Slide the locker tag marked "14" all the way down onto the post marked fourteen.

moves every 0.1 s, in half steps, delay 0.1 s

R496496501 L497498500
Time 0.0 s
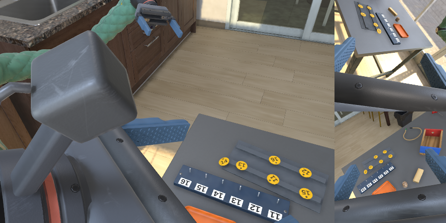C540 R511544284575543550556498417110e447626194 L493592454540527412418468453110e375652530

L503500483501496501500
L516504455507488504492
L526510429511482506500
L533516412512478507490
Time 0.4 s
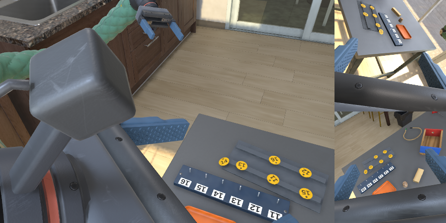C540 R511544284575543550556498417110e447626194 L496593448544531416421468447102e376651530

R497498500 L534522405514476509500
L533526406514476509490
L533528406514474509500
L533530406512474510490
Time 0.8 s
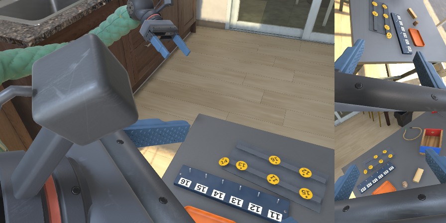C540 R511545284575543550556499417110e447626194 L504599428555542428434469432082e385644528

L533534406515474510500
L533538406515476510490
L531540408514476509500
L530542409514474509490
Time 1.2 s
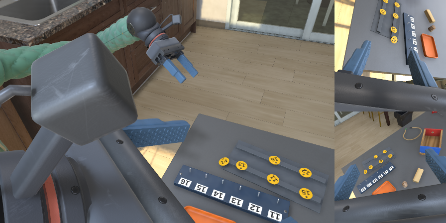C540 R511545284575543550556499417110e447626194 L511606410562552441447472420062e400638521

L530546412515474510500
L531548416515476510494
L532554418514476509500
R497496503 L532556423514476509500
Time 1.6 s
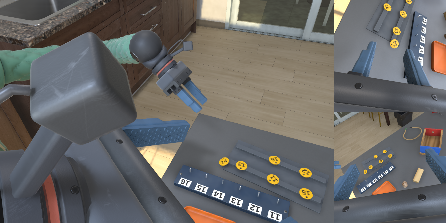C540 R511545284575543550556499417110e447626194 L519617389567563461467478408046e417636508

L532562426514476509500
L533566436514476509500
L528560454510480507500
L522550471507488504500
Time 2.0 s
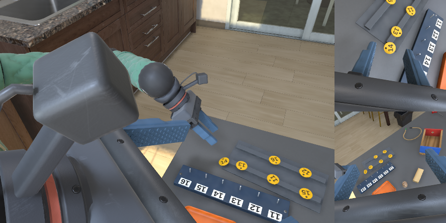C540 R511545284575543550556499417110e447625194 L526632374568570479484486402046e431636491

L513532488504494502500
L504512499
hold
hold
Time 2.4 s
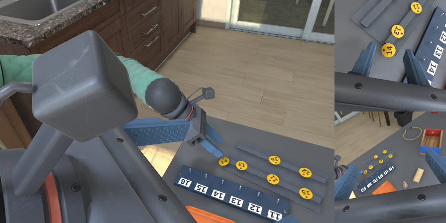C540 R511544284575543550556498417110e447625194 L529638372568572484489488401046e434637485

hold
L497496500
hold
R496496501 L496494501
L496492501
hold
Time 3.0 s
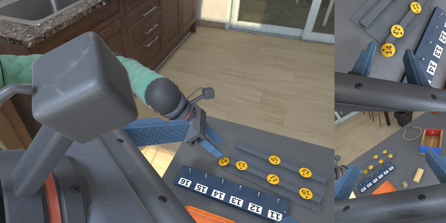C540 R511544284575543550556499417110e447625194 L529637372568572484489488401046e434637485

hold
hold
L501510499500500500492
L507524496
L513534493
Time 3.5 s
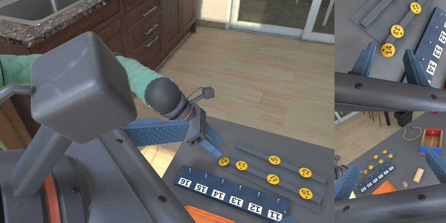C540 R511544284575543550556499417110e447625194 L529638372568572484489488401046e434638485

L514534495
L513528496499500499500
L510522496
L506516497
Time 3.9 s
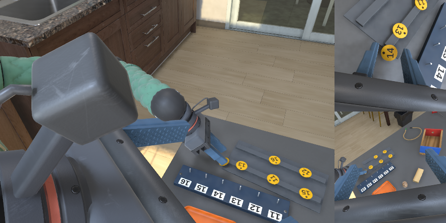C540 R511545284575543550556499417110e447625194 L532645371568572484489488401038e434642484

L503510497
L500504500
hold
L499496501500500500492
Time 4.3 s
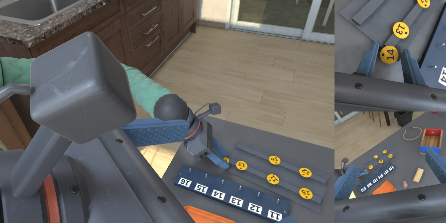C540 R511544284575543550556499417110e447625194 L534648370568572483489488401038e434643483

hold
hold
hold
hold
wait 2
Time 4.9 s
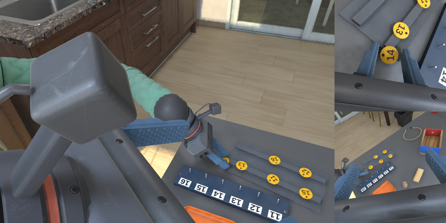C540 R511544284575543550556499417110e447625194 L534648370568572483489488401037e434643483

hold
L499498501500500500490
hold
hold
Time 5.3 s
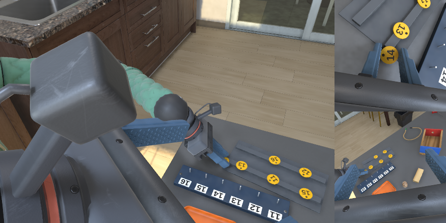C540 R511544284575543550556499417110e447625194 L534648370568572483489488401029e434643483

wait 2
L496476498
L496454493
L494440481
L492448474
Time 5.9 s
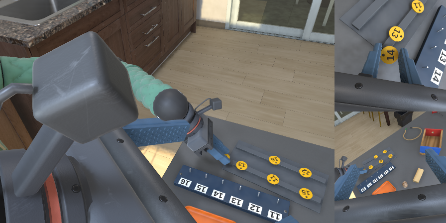C540 R511544284575543550556499417110e447625194 L534643369568572483489488401029e435641482

L492464480
hold
hold
R497496503
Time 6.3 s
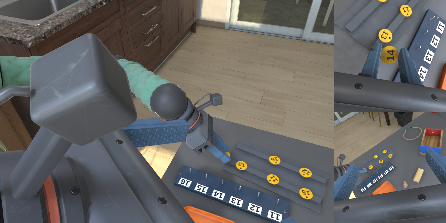C540 R511545284575543550556499417110e447625194 L533637365568572483489488401029e438637479

L497496497501502501500
L495494480507508513500
L491492462512514524500
L489492450516516529500
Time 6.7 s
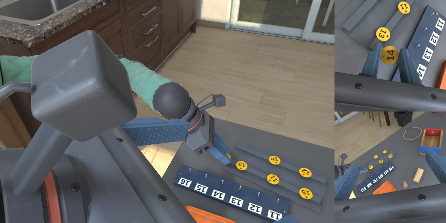C540 R511544284575543550556498417110e447625194 L533637363562576483486490402029e439636478

L489498450517516530500
R496496501 L489506453517516530500
L490516457515516530500
L491524467512514524500
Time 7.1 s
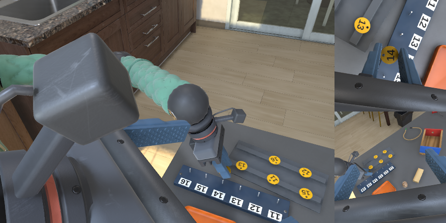C540 R511545284575543550556499417110e447625194 L531638353545588487477497403029e447626466

L492528480508510517500
L495516491505504509500
hold
L497496500
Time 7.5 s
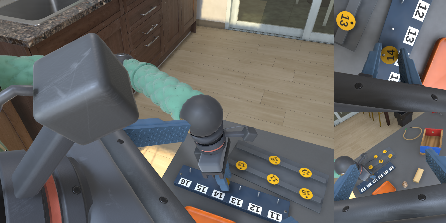C540 R511545284575543550556499417110e447625194 L530643348531595490470500405029e450625458

R497496503
R497496503
hold
hold
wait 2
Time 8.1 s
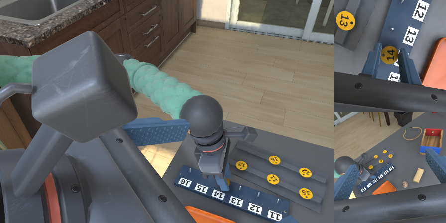C540 R511544284575543550556499417110e447625194 L530643348531595490470500405029e450625458

L497500503
L496502501
L496504501
L497504500
L497506500
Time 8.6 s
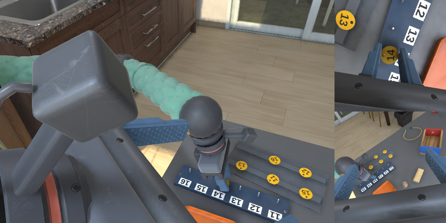C540 R511544284575543550556499417110e447625194 L530644348531595490470500405029e450625458

L497506500
L497508500
L497508500
L496506501
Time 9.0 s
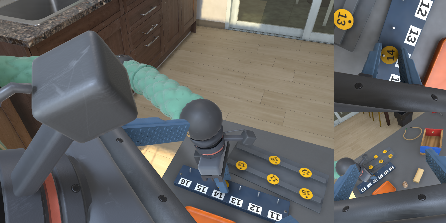C540 R511544284575543550556499417110e447625194 L530646348531595490470500405029e450626458

L497502503
L499500501
hold
hold
L497498500500502500510
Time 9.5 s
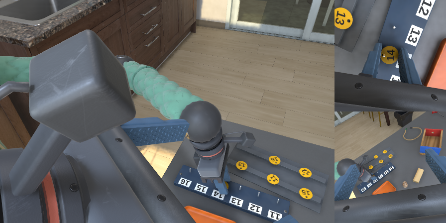C540 R511544284575543550556498417110e447625194 L530647348531595490470500405029e450627459

hold
hold
L499498501
L499496501
L499480501
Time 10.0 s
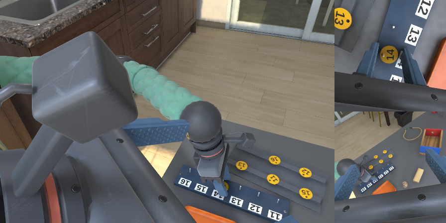C540 R511544284575543550556499417110e447625194 L530647348531595490469500405038e450627459

L494462503500500497511
L487442504497500491500
L480430505495500486521
L473422509492500480500
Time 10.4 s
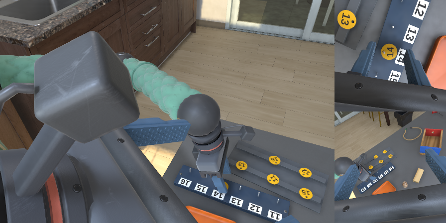C540 R511545284575543550556499417110e447625194 L529641349533594490469500405050e450624460

L464424512492500477500
L463436513494500481500
L467448512496500484500
L481470506497500491500
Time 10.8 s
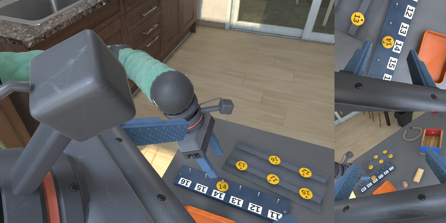C540 R511544284575543550556498417110e447625194 L523626351547587485469500405060e448619467

hold
hold
hold
R496496501 L496496501
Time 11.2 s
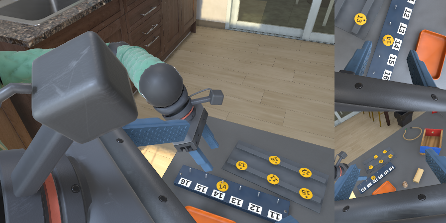C540 R511545284575543550556499417110e447625194 L521623351550585484469500405060e447619469

L496496501
hold
hold
hold
